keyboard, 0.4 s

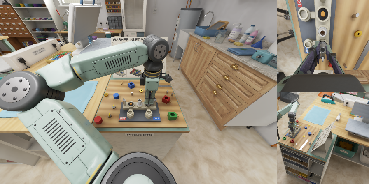R 53 346 318, 0 100 0, 0 0 100, 17. Base. Head 0 43. Camera 434, 0 68 73, 100 0 0

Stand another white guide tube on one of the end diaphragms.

> f7 x17
